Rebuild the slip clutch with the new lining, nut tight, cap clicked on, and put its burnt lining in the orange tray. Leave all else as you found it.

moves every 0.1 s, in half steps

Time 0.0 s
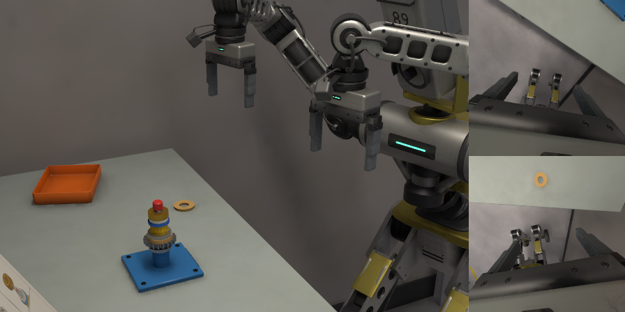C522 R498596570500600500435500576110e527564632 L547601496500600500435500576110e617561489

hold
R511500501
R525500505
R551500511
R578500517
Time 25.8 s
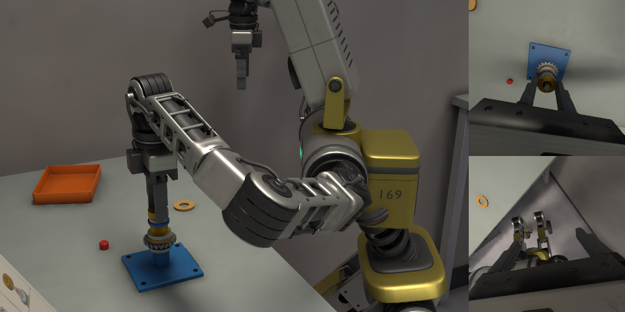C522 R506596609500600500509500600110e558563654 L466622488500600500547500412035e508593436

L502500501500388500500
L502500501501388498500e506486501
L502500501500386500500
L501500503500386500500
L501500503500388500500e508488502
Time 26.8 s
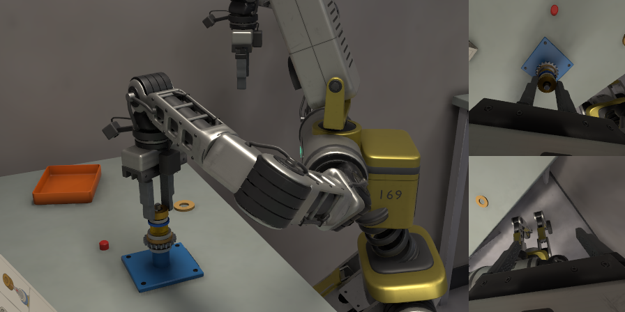C522 R506596609500600500509500600110e558563654 L466622488500600500553500585035e512587437

L499500502500388500500e510484503
L499500502502386501500
L499500502502386501500
L500500500500386500500e511484504
L500500500500386500500
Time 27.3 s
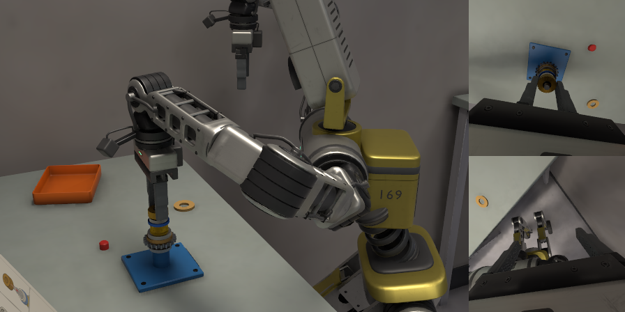C522 R506596609500600500509500600110e558563654 L466622488500600500453500588035e514583438

L500500500500386500500
L500500500500388500500
L500500500500388500500
L500500500500386500500e498502499
L500500500500386500500
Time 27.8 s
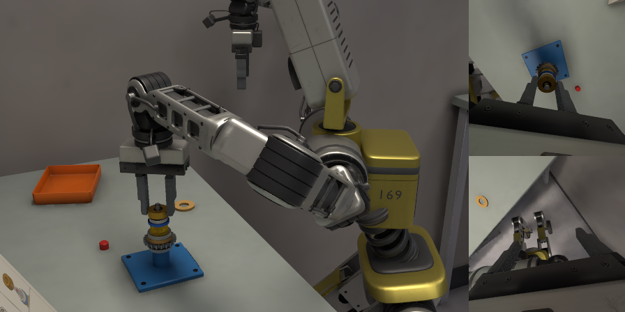C522 R506596609500600500509500600110e558563654 L466622488500600500400500504035e516581438

L500500500500402500511
L500500500500480500500
L500500500500564500500
L500500500500604500500
L500500500500612500500
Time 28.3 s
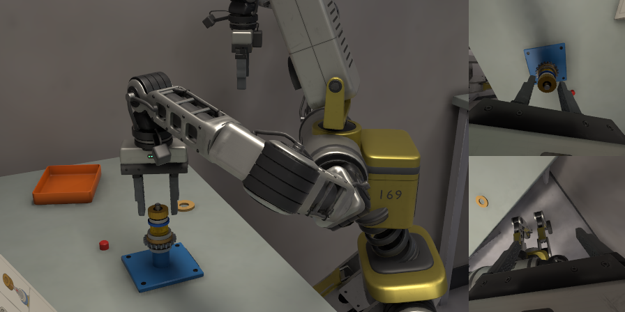C522 R506596609500600500509500600110e558563654 L466622488500600500400500507046e514583438

L500500500500614500500e493512496
L500500500500614500500
L500500500500614500500
L500500500500612500500e492512498
L500500500500612500500
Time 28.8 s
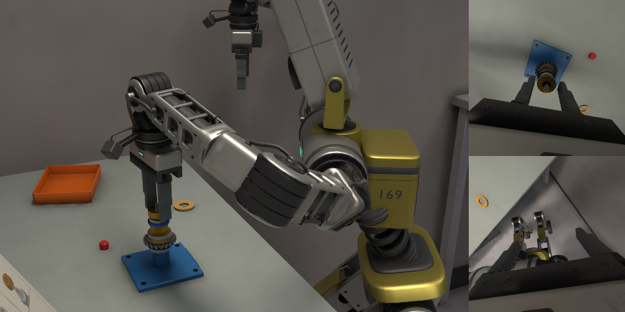C522 R506596609500600500509500600110e558563654 L466622488500600500456500590046e512587437

L500500500500614500500
L500500500500614500500e494510499
L500500500500612500500
L500500500500612500500
L500500500500614500500e494510499
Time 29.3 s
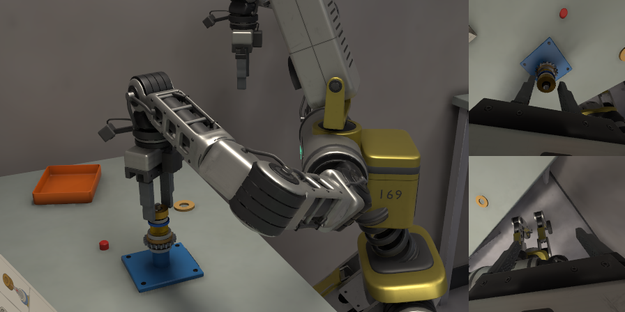C522 R506596609500600500509500600110e558563654 L466622488500600500556500583046e510590436

L500500500500614500500
L500500500500612500500
L498502499500612500500e493510500
L500500500500614500500
L502500501499614502500
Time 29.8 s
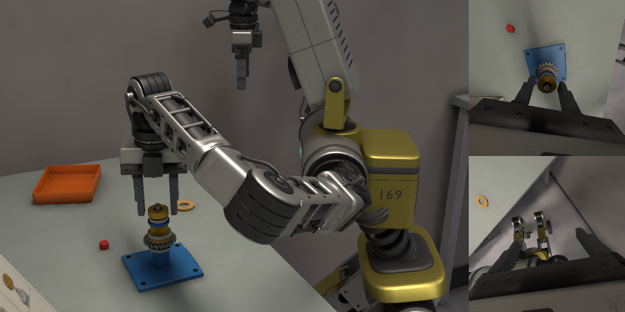C522 R506596609500600500509500600110e558563654 L466622488500600500600500493046e508593436

L500500500500612500500e496508500
L500500500500612500500
L500500500500614500500
L500500500500614500500e498504499
L500500500500612500500e505492499
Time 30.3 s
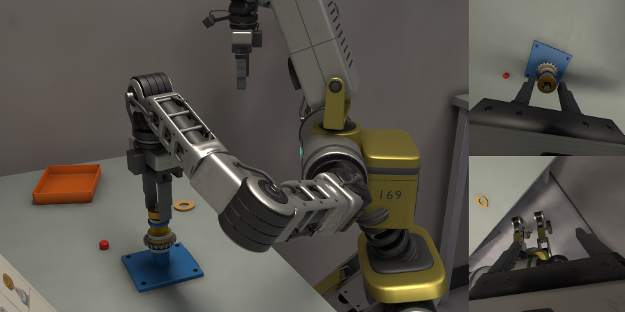C522 R506596609500600500509500600110e558563654 L466622488500600500544500410046e507595436

L500500500500612500500
L500500500500614500500
L498500499500614500500e496508500
L500500500502606501500
L500500500500566500500
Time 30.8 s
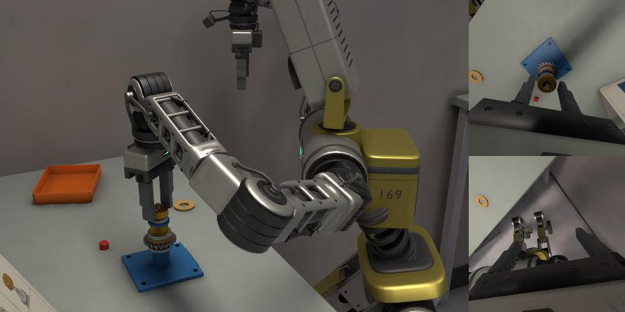C522 R506596609500600500509500600110e558563654 L466622488500600500446500416046e506596436

L500502500500524500500
L500500500
hold
L500500500500492500460
L500500500500454500460
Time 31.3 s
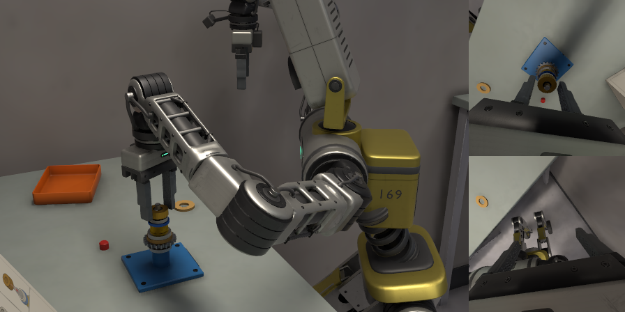C522 R506596609500600500509500600110e558563654 L466622488500600500439500421037e506597436

L500500500500412500463e507488500
L500500500500390500500
L500500500500386500500
L502500501500386500500e506488501
L502500501500386500500
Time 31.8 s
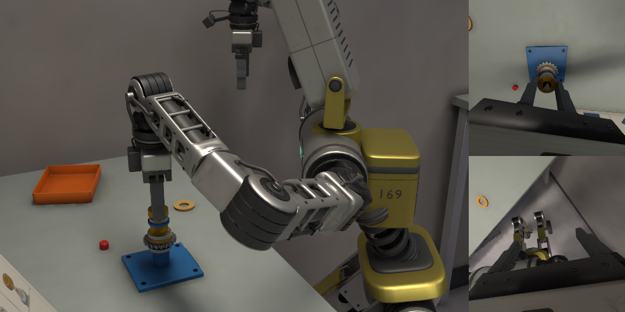C522 R506596609500600500509500600110e558563654 L466622488500600500528500404034e508594436

L502500501500388500500
L500500500500388500500e506488501
L500500500500388500500
L500500500500386500500
L502500501500386500500e508488502
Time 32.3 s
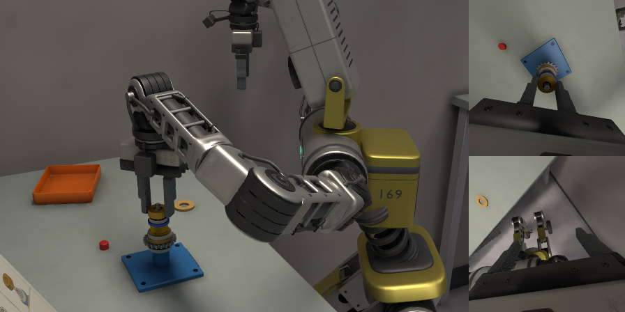C522 R506596609500600500509500600110e558563654 L466622488500600500597500475034e509592436

L502500501500386500500
L502500501500386500500
L500500500500388500500e508486502
L500500500500388500500
L500500500500386500500
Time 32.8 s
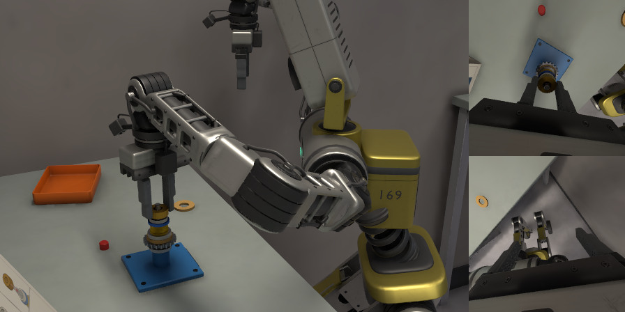C522 R506596609500600500509500600110e558563654 L466622488500600500570500571034e511589436

L500500500500386500500e508486502
L500500500500386500500
L500500500500386500500
L500500500500388500500e510484503
L500500500500388500500
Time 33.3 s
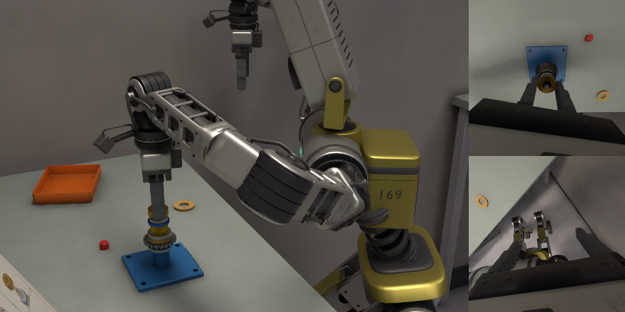C522 R506596609500600500509500600110e558563654 L466622488500600500473500596034e513585437

L500500500500386500500
L500500500500386500500e511484504
L500500500500386500500
L500500500500386500500
L500500500500388500500e502496501
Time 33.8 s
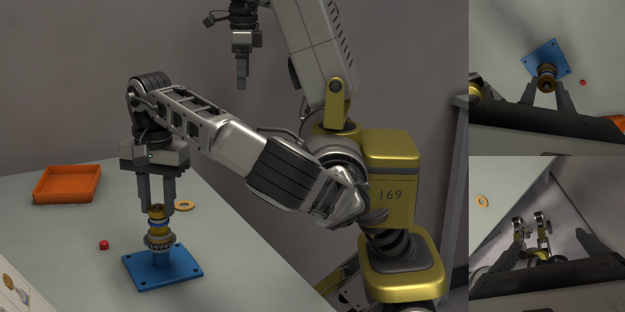C522 R506596609500600500509500600110e558563654 L466622488500600500406500534034e516581438

L500500500500388500500
L500500500500402500512
L500500500500478500500
L500500500500564500500
L500500500500606500500e492512498
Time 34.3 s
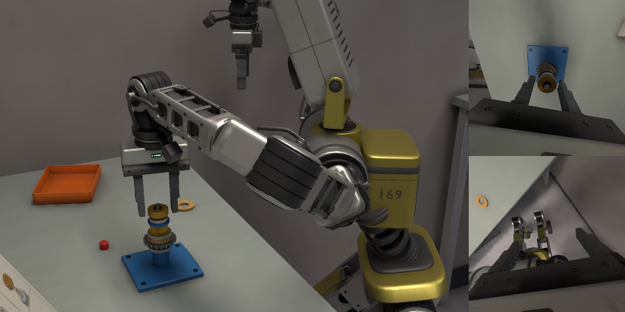C522 R506596609500600500509500600110e558563654 L466622488500600500401500486046e515582438

L500500500500612500500
L500498500500612500500
L500500500500614500500e490514497
L500500500500614500500
L500500500500614500500
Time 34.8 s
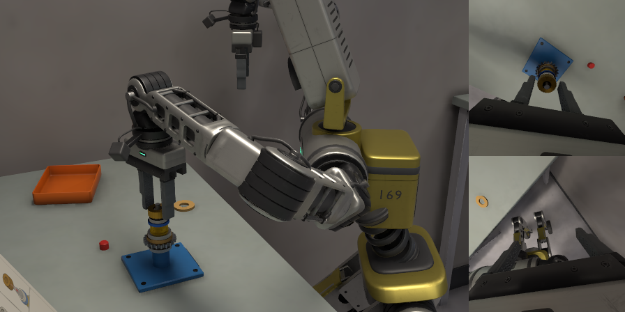C522 R506596609500600500509500600110e558563654 L466622488500600500439500579046e513585437

L500500500500612500500e492512498
L500500500500612500500
L500500500500614500500
L500500500500614500500e494510499
L500500500500612500500
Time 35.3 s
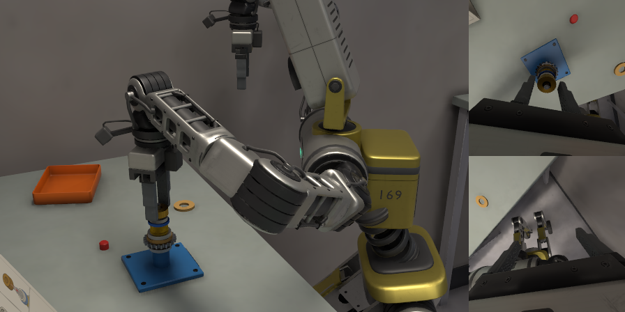C522 R506596609500600500509500600110e558563654 L466622488500600500538500593046e511589436

L500500500500612500500
L500502500500614500500e494510499
L500500500500614500500
L500500500500612500500
L500500500500612500500e494510499
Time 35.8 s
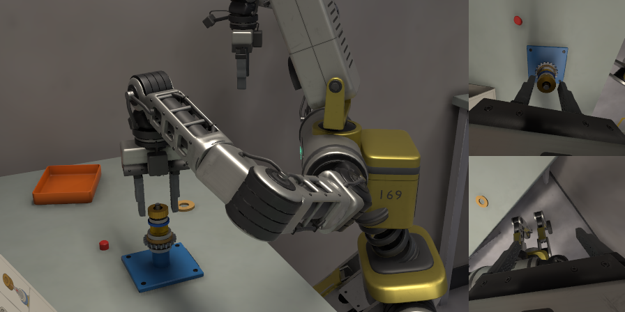C522 R506596609500600500509500600110e558563654 L466622488500600500599500514046e509592436

L500500500500614500500
L500500500500614500500
L500502500500612500500e496508500
L500500500500612500500
L500498500499614502500
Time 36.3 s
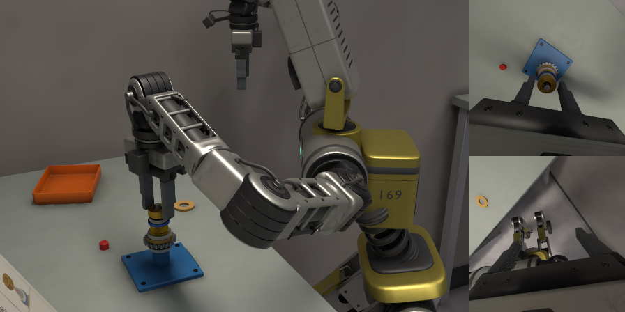C522 R506596609500600500509500600110e558563654 L466622488500600500562500421046e507595436

L500500500500614500500e500500500
L500502500500612500500e505494499
L500500500500612500500
L500500500500614500500e495506501
L500500500500606500500
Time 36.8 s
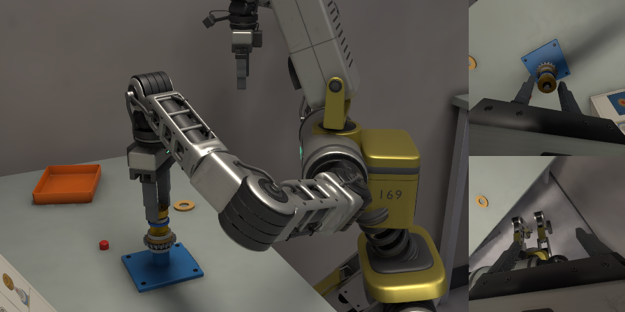C522 R506596609500600500509500600110e558563654 L466622488500600500463500407046e506595436

L500500500500566500500
L500500500500524500500
hold
hold
L500500500500454500460
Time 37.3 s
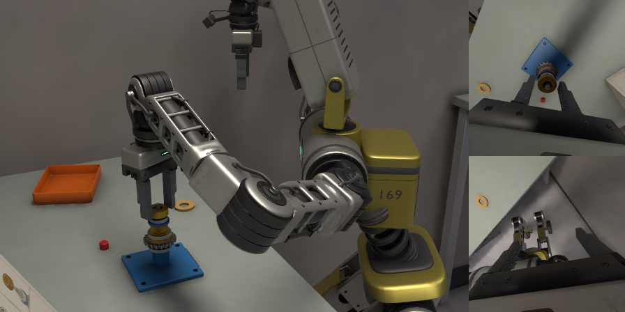C522 R506596609500600500509500600110e558563654 L466622488500600500437500422046e506596436

L500500500500408500460e507490500
L500500500500388500465
L500500500502386501500
L500500500502386501500e511488497
L500500500500386500500
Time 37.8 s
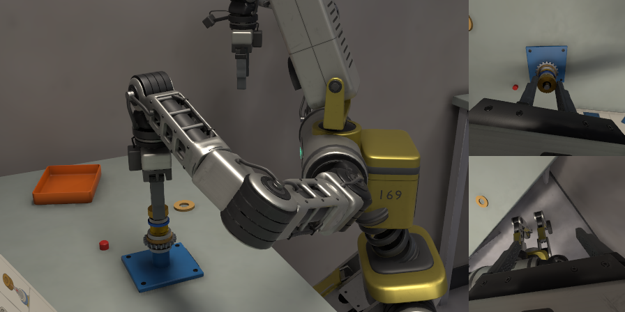C522 R506596609500600500509500600110e558563654 L466622488500600500527500404035e508594436

L500500500500386500500
L500500500500388500500e507490500
L500500500500388500500
L500500500500386500500
L500500500500386500500e509488500
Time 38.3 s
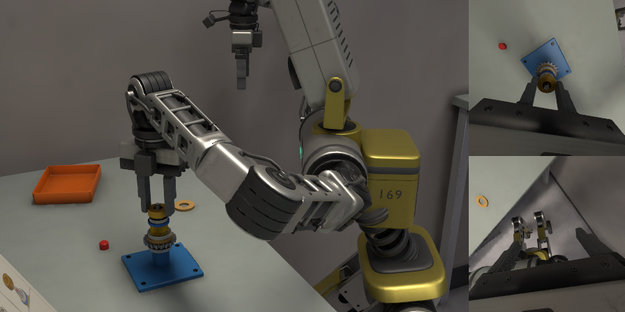C522 R506596609500600500509500600110e558563654 L466622488500600500597500475035e509591436

L500500500500386500500
L500500500500386500500
L500500500500388500500e509486500
L500500500500388500500
L500500500500386500500
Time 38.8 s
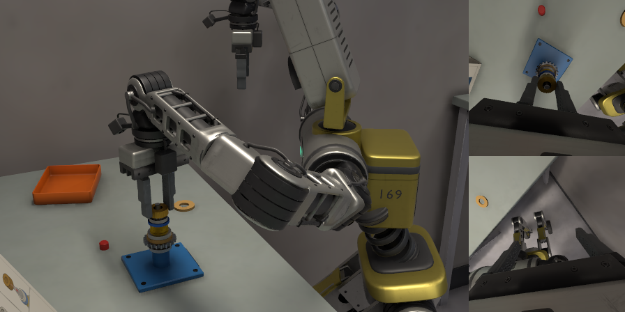C522 R506596609500600500509500600110e558563654 L466622488500600500570500571035e511588437

L500500500500386500500e511486501
L502500501500386500500
L502500501500386500500
L500500500500388500500e510486503
L500500500500388500500
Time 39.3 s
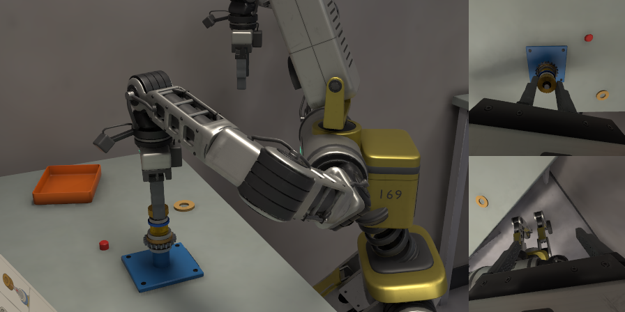C522 R506596609500600500509500600110e558563654 L466622488500600500473500596035e514584437

L500500500500386500500
L500498500500386500500e510482506
L500496500500388500500
L500496500500388500500e503494502
L500496500500388500500
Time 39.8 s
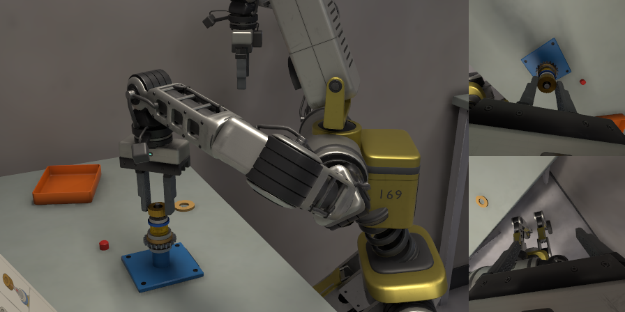C522 R506596609500600500509500600110e558563654 L466621488500600500403500525035e516581438

L500498500500386500500
L500496500499394502500
L500498500500434500500
L500498500500476500500
hold
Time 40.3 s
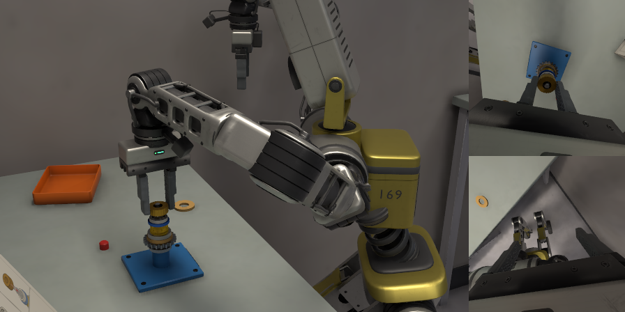C522 R506596609500600500509500600110e558563654 L466621488500600500411500455035e517579439

hold
L502484501500512500500e503490506
L501468503500524500500
L506460513500530500500
L513466526500532500500
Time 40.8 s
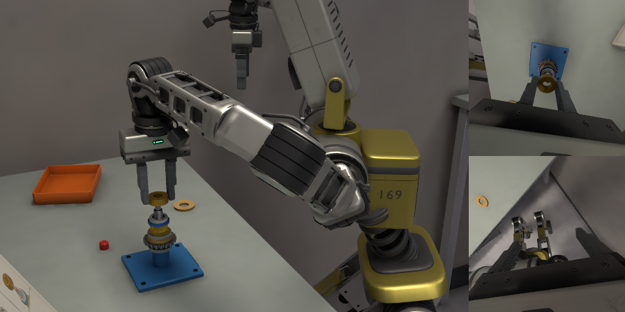C522 R506596609500600500509500600110e558563654 L466616489500600500406500465035e517577441

L525484553500530500500
L537506576500530500500
L543524589500530500500e487476532
L544538588500530500500e483476534
L539558577501530498500e476488530
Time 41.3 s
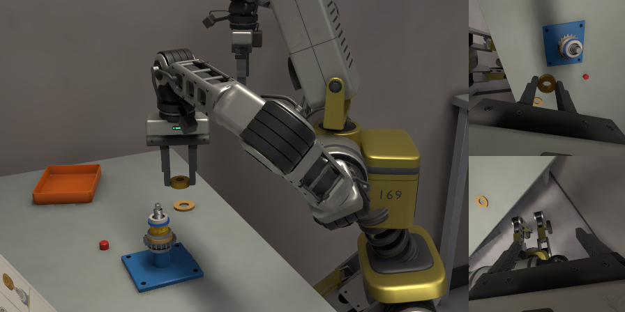C522 R506596609500600500509500600110e558563654 L476617509499600499400499496035e514571448

L530578564501530498500e468500523
L523594545503530499500e466512515
L515600530502530501500
L508594514502530501500
L503580506501528498500
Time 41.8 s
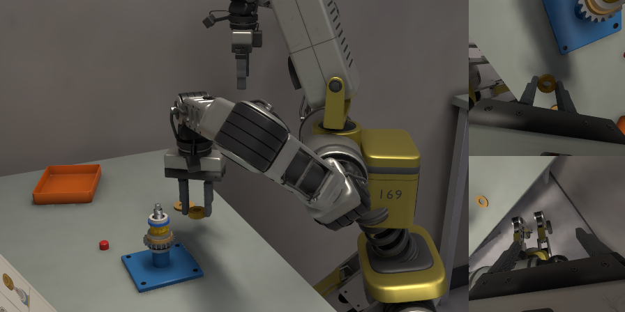C522 R506596609500600500509500600110e558563654 L481641520500600500403500524035e504574452

L502556501501516498500
L500534500
L500514500
hold
hold
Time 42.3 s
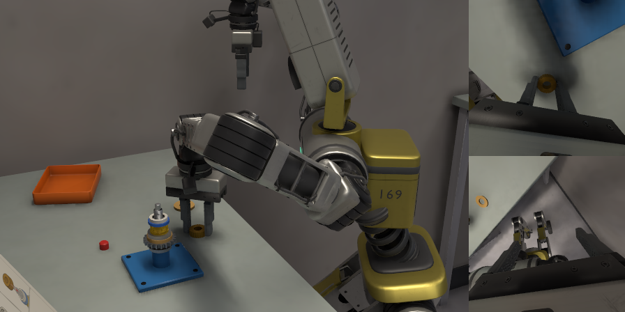C522 R506596609500600500509500600110e558563654 L481650520500600500405500531035e501577453

L500500500500500500514
hold
hold
hold
L500492500500500500529
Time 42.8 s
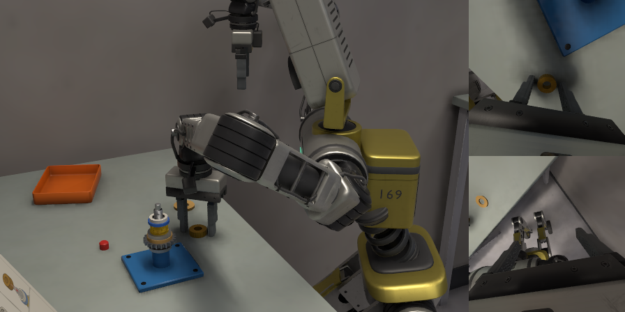C522 R506596609500600500509500600110e558563654 L481650520500600500405500531049e501577453

L500476500
L498448496e521482496
L496418491
L490402478
L481402461
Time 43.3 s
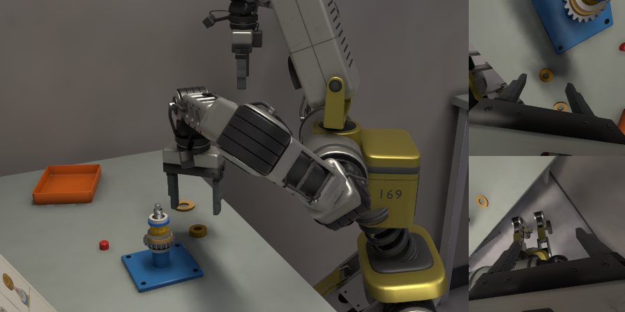C522 R506596609500600500509500600110e558563654 L480634518500600500405500531078e507574450

L471412442
L464428426
L458446416e524516470
L455458410e520516472
L459474419e514518476
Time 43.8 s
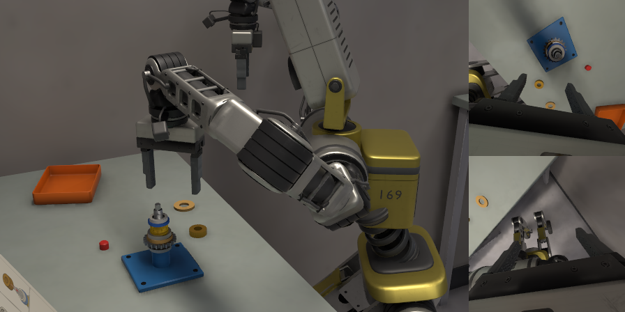C522 R506596609500600500509500600110e558563654 L471615498500600501405500531078e514577442

L468496435
L478526458
L490558481
L496578495
L500582500
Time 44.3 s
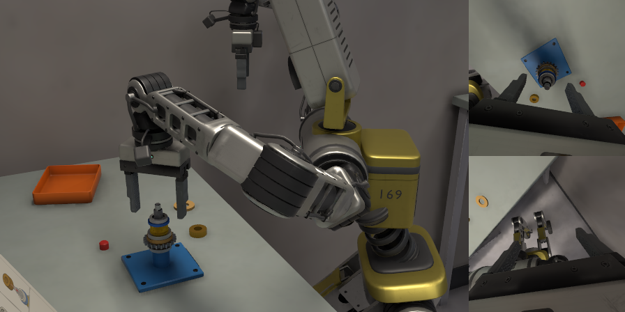C522 R506596609500600500509500600110e558563654 L466624488500600500405500531078e514585437

L500568500
L500546500e501512494
L500526500
hold
hold
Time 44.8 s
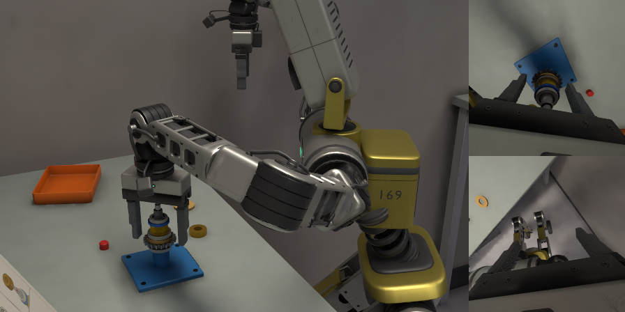C522 R506596609500600500509500600110e558563654 L466636488500600500405500531078e514588435

hold
L500500500500500500460
L500500500500500500460
L500500500500500500460
L500500500500500500490
L500500500500500500490
L500500500500500500490
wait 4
L500492500
